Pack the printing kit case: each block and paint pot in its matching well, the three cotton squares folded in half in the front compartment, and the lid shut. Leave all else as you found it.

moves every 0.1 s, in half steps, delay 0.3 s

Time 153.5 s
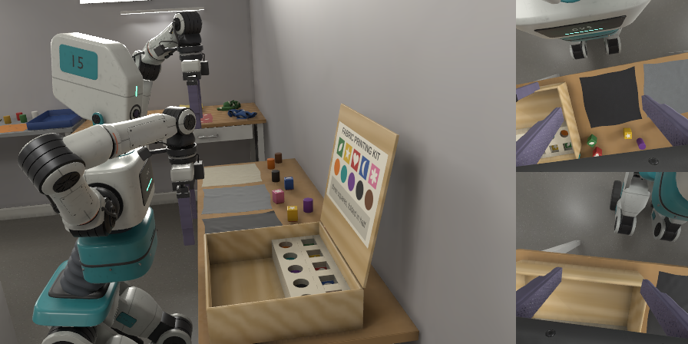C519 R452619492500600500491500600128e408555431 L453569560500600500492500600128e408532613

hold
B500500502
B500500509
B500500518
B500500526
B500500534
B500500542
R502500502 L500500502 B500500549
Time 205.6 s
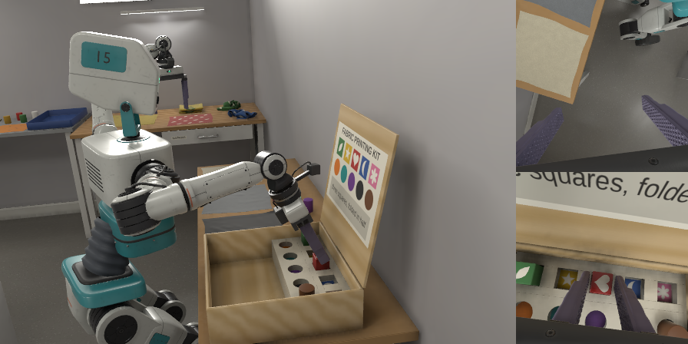C519 R531636487544590505512499401040e432590458 L405587706499600500417499444128e341554688

R500498500
hold
hold
R499496508500504500500
R496488520500508498500
R493480531500512496500e508500501
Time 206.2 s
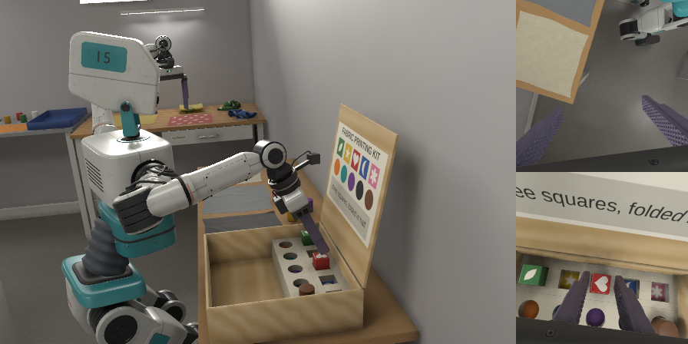C519 R531632487544590505512499401040e433589458 L405587706499600500417499444128e341554688

R490474541500516496503
R489470553501520494500
R488470559501524492500
R490478559501528492500
R494490556499528492500
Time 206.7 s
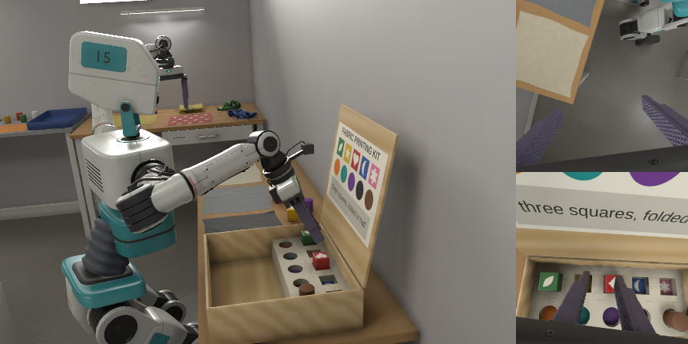C519 R529627495546589500501499400040e435589458 L405587706499600500417499444128e341554688

R499496552497528494500
R499498550497528494500
R500500544497526494500
R500500536497524494500e575512530
R501500530499522494500e565512531
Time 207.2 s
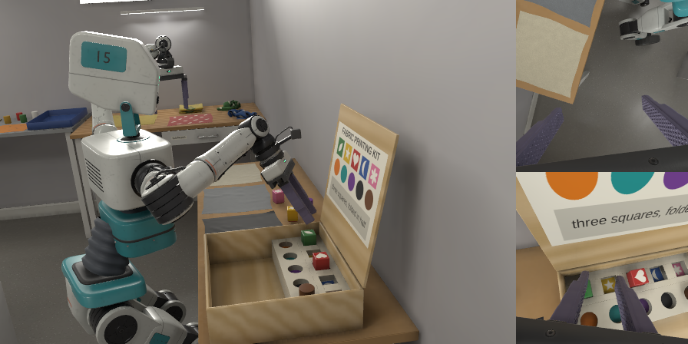C519 R527623512551584484472498404043e453586463 L405587706499600500417500444128e341554688

R500500524499518494500e546498527
R502500522498516496500e526468525
R502498522498516496500
R502500524498518496500
R503500528497522494500
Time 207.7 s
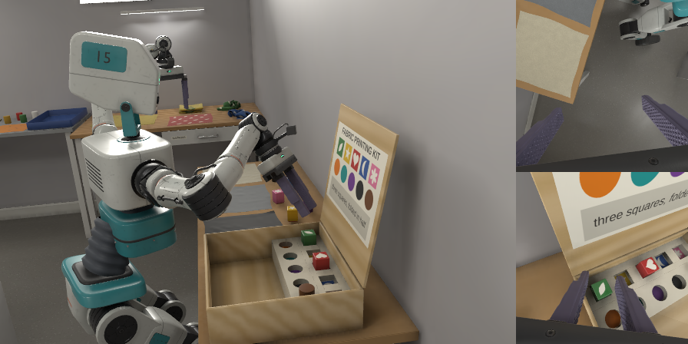C519 R527623519551581472455498411043e467588469 L405587706499600500417500444128e341554688

R505502535497526492500
R505502535497528492500
R505502533497528494500
R507502529497528494500
R509502527495528491500
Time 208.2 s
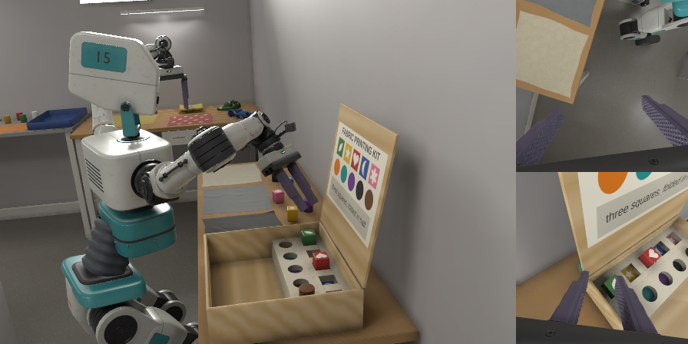C519 R528623527549577458437498423043e470566482 L405587706499600500417500444128e341554688

R514506525495528493500e535484576
R519514526492528495500e539496576
R526524525492528495500e538502584
R532528525490526495500e544520577
R536534522492526495500e549536569
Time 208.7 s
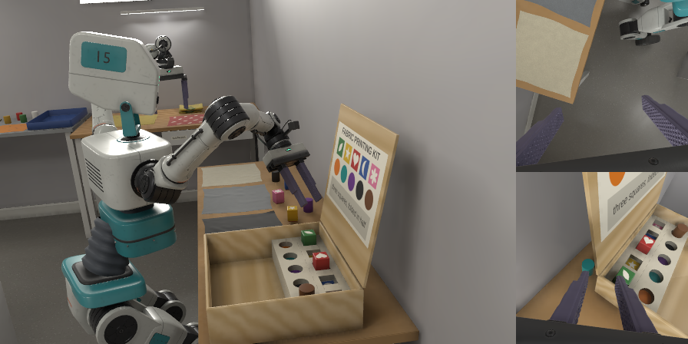C519 R531625536538571440416499446043e480554509 L405587706500600500417500444128e341554688

R539540514492526495500e542538567
R538542504492524495500e535542554
R533540491494520495500e531546531
R526538477496514498500e523536508
R521534470498508498500e515524495
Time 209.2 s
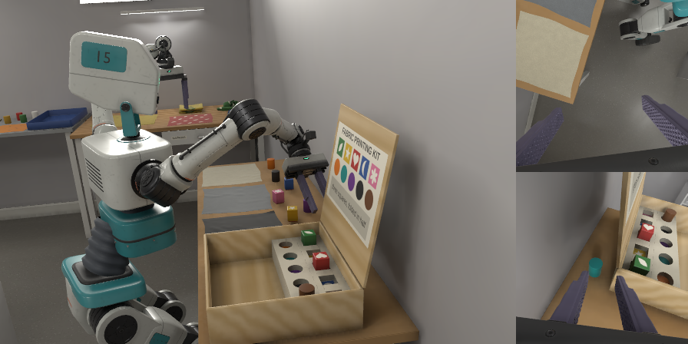C519 R540633541525564428406499467043e490561526 L405587706500600500417500444128e341554688

R517526474498504498500
R510516481
R505506490500502500500
hold
hold
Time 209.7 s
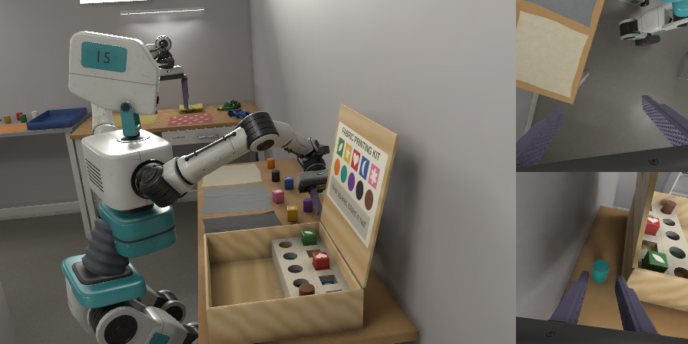C519 R546643535518562423403500478043e496570530 L405587706500600500417500444128e341554688

R500500500
hold
R500502498
R503508492
R504514484
R506518477500498500500
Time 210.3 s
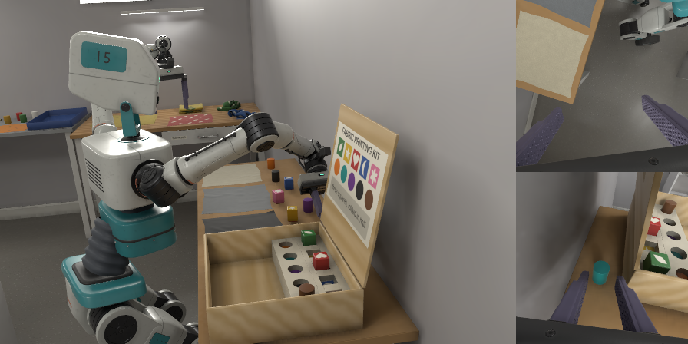C519 R546643534517562423402500478043e496570529 L405587706499600500417499444128e341554688

R507522473
R507524471
R509524471
R507524471
R507522473
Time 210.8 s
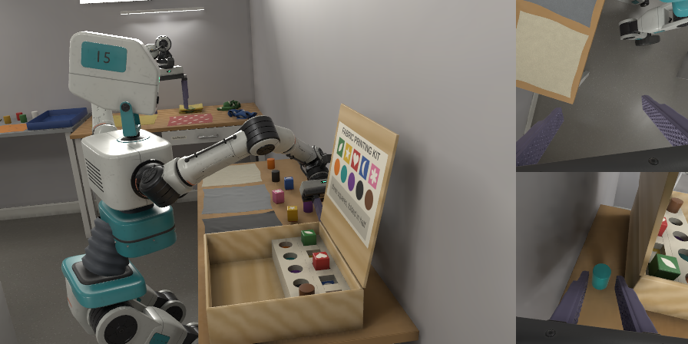C519 R548648528518562423403500477043e497572526 L405587706500600500417499444128e341554688

R506518477
R504512484
R501506492
hold
hold
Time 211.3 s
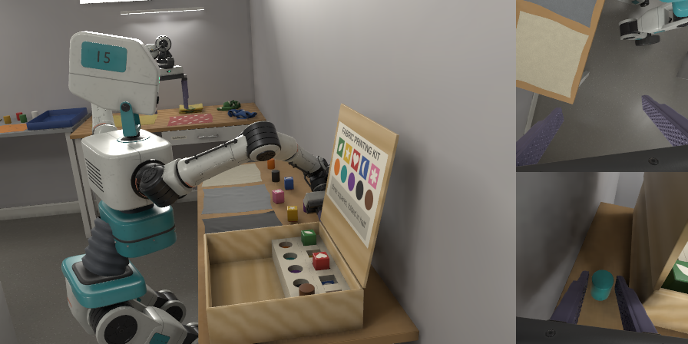C519 R550654521518562423403500478043e497574522 L405587706500600500417499444128e341554688

R500500502500498500494
hold
hold
hold
R500500498500500500494
R500500498500500500494
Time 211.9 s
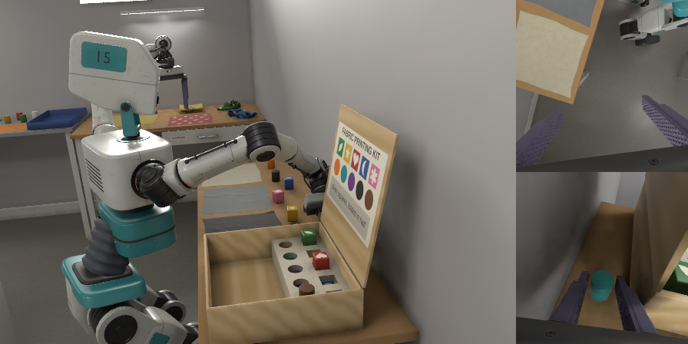C519 R550654521518562423403500477043e497574521 L405587706500600500417499444128e341554688

R500500500500500500494
hold
hold
R500500500500500500494
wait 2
R499492508
R496482518
R493472529
R490468537
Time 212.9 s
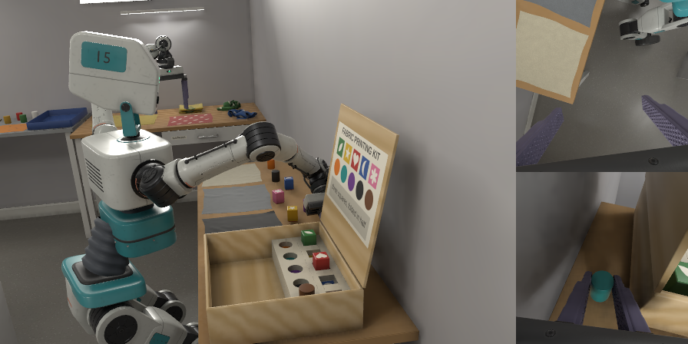C519 R550654521518562423403500477033e497574522 L405587706499600500417499444128e341554688

R489464547e497490526
R484458555e497488530
R477448550
R468438539
R456436522500498500500
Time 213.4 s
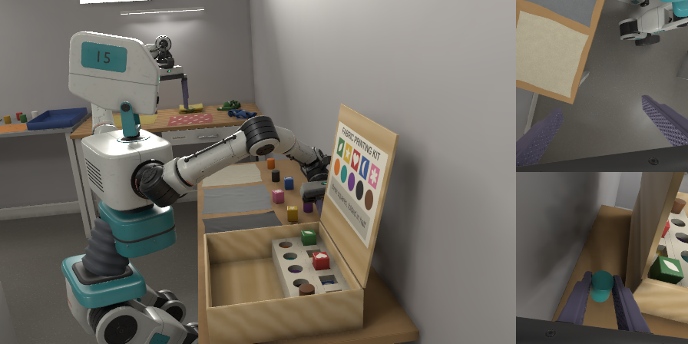C519 R548646529519562424403500476033e496571526 L405587706499600500417499444128e341554688

R445440506
R438448494500498500500
R434458481500498500500e475474453
R436468461500498500500e474484437
R443476444e471488429
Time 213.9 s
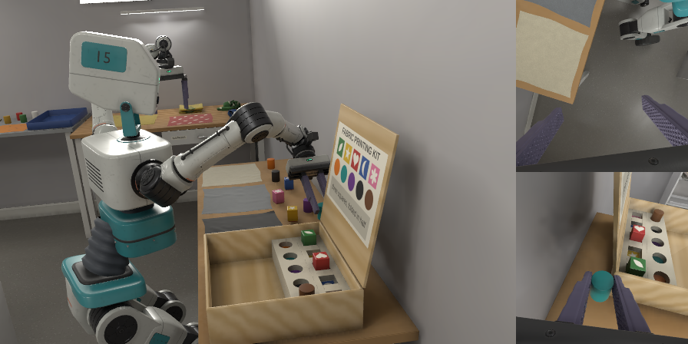C519 R537630538520562424403500475033e491562527 L405587706499600500417499444128e341554688

R451484433498498502500e461480432
R457490427e450474437
R463496424e442472442
R470502421500500502500e442482440
R476510419e446492438
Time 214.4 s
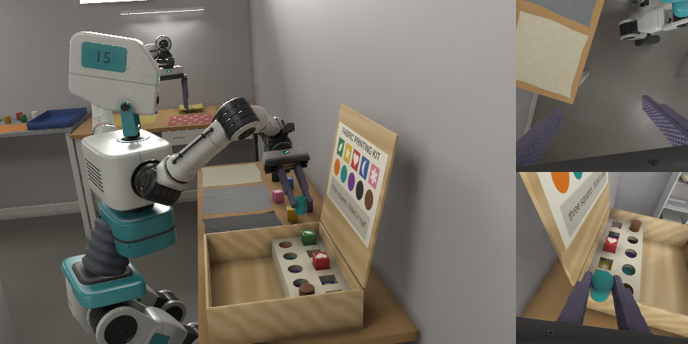C519 R521622526523562425404501471033e482556510 L405587706499600500417499444128e341554688

R482520422e455500445
R488532437e472510455
R492544455
R496548478
R499546494
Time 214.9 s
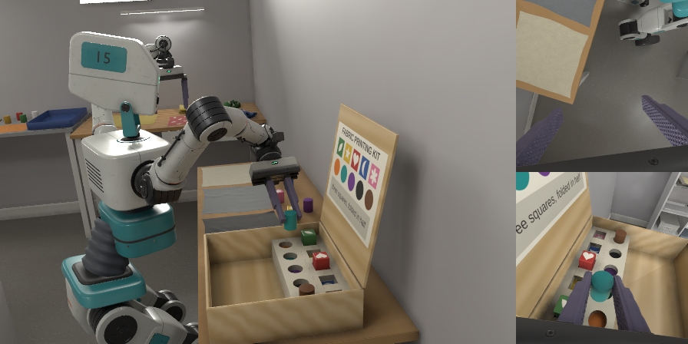C519 R513624505523562425404500471033e467553493 L405587706499600500417499444128e341554688

R500536500
R500524500
R500512500
R500504500
hold
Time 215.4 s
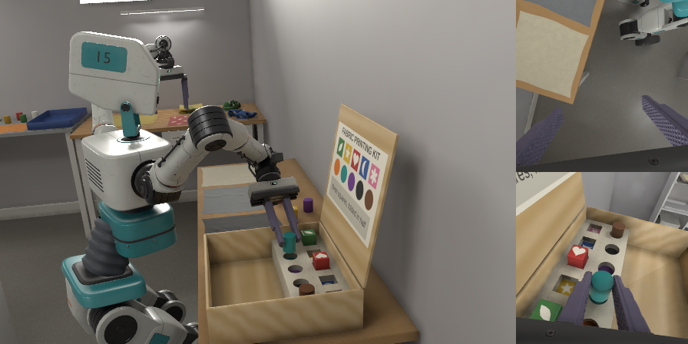C519 R512636499523561424404500471033e470557490 L405587706500600500417499444128e341554688

hold
R502500498
R502502496
R502506496
R502508498
R500510500
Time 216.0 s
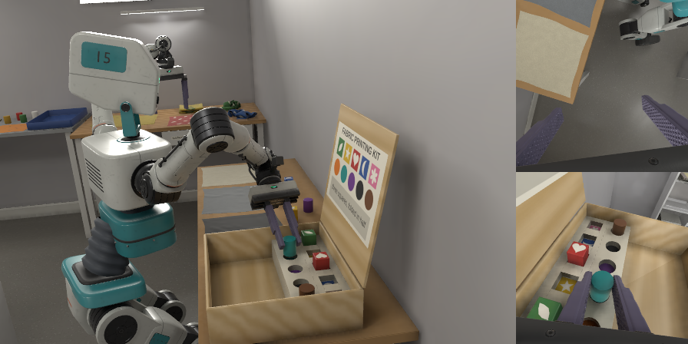C519 R512637498523562425404500471033e470558490 L405587706499600500417499444128e341554688

R500510500
R500510500
R500510500
R500510500
R500510500
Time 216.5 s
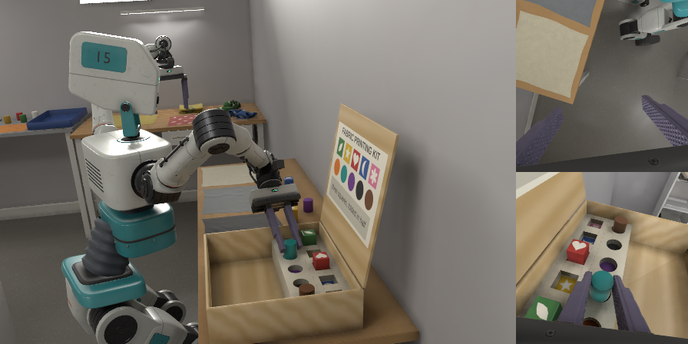C519 R513639498523561424404500471033e472559490 L405587706499600500417499444128e341554688

R500508500
hold
hold
hold
R498500500500500500510
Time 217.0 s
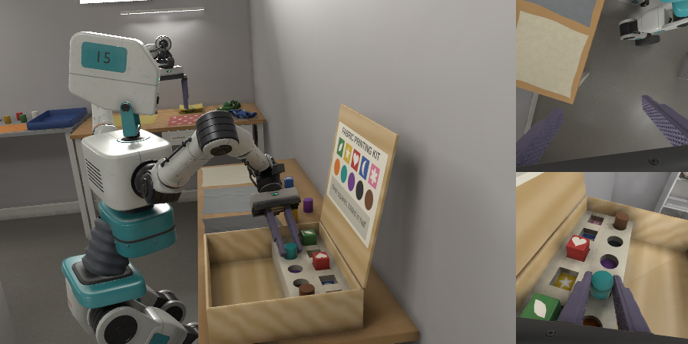C519 R513642498523562425404500471033e473560491 L405587706499600500417499444128e341554688

R498500500500500500507
hold
hold
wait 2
R500496500
R500486500
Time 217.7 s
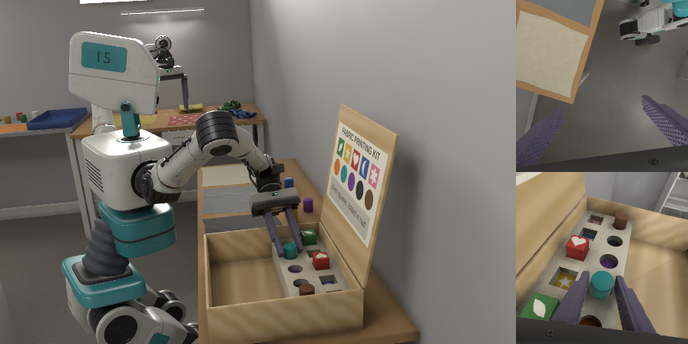C519 R512642498523562425404500471040e473560491 L405587706499600500417499444128e341554688

R500476500
R502470500
R502464500
R500458500
R500466500
R500484500
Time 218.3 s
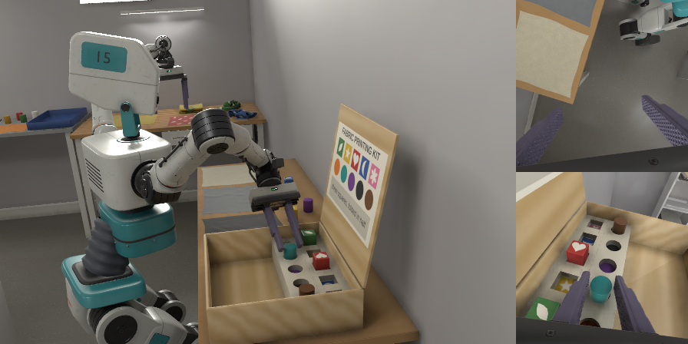C519 R513637498523562425404500471040e470558490 L405587706499600500417499444128e341554688

hold
hold
hold
R501496510502496500500
R502492522504490502503
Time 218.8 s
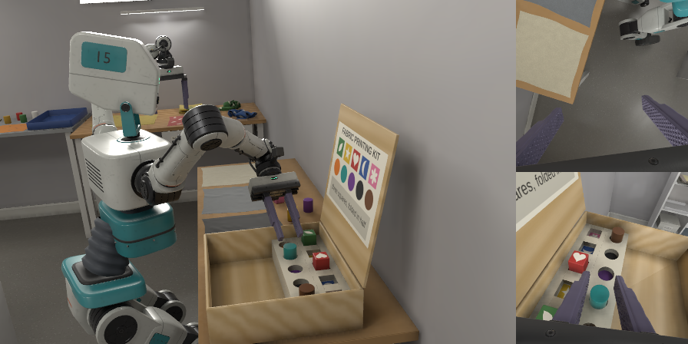C519 R513631498523562425404500471040e467556489 L405587706499600500417499444128e341554688

R503488534506486503500
R504484543508484505505
R505482551510480505500
R504482559512476505506
R506484563513474507500
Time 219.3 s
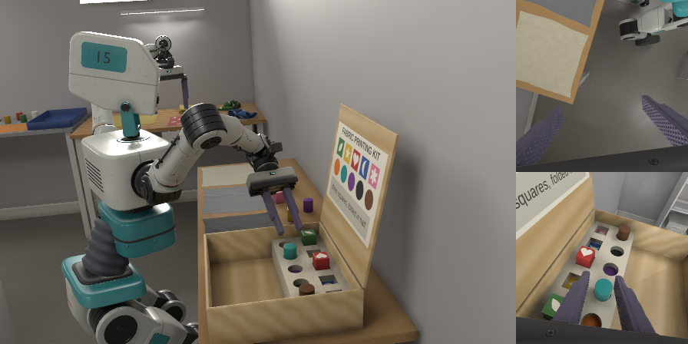C519 R513629504528564429407499463040e466555489 L405587706499600500417499444128e341554688

R505486565513474507500
R505492567511474507500
R505496567511474507500
R505500565511474509500
R506502563509472509503
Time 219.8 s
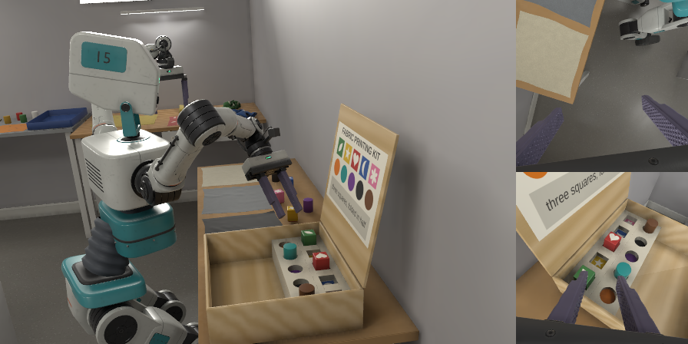C519 R514624521539573444418499443047e465553490 L405587706499600500417499444128e341554688

R506504563507472509500
R506506563507474511500
R506506563507472511500
R506506563507472511500
R504508563507472511500
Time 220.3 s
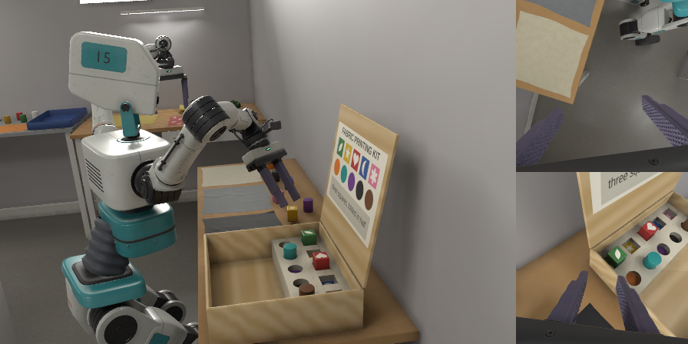C519 R516624539544581461436498423047e467552494 L405587706499600500417500444128e341554688

R504508563507472511500
R504508565507472509500
R503510567507474511500
R503512569507474511500
R501514570507472511500e528512523
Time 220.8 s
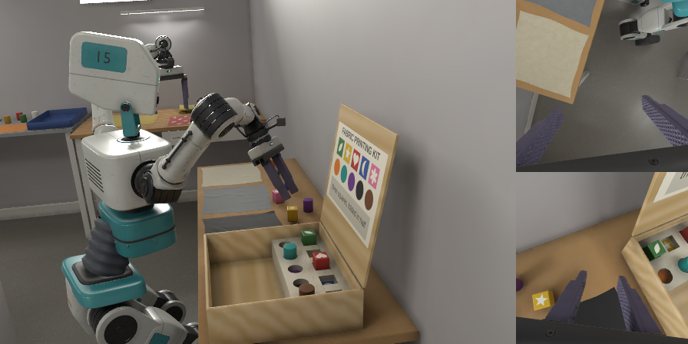C519 R517626558543588479461498408050e472552500 L405587706499600500417500444128e341554688

R498518576505474509500e541522530
R498526580503476508500e548528541
R499540570503478510500e546532539
R501554554503480508500e537528532
R507564531504486504500e526524521
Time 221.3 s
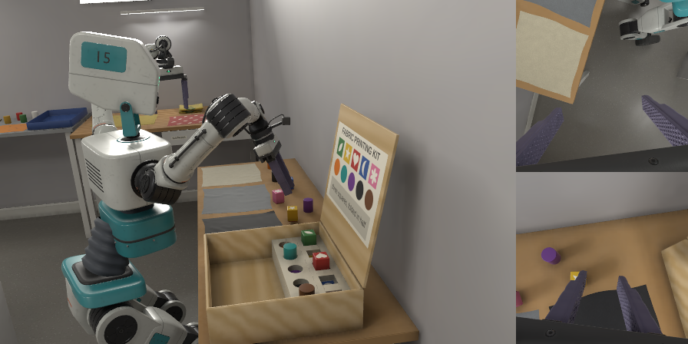C519 R517630577539592492482499402050e479554507 L405587706500600500417500444128e341554688

R511570511e521524512
R512566499e517522508
R510554497e515518508
R506540499e511514507
R504530498e508510505
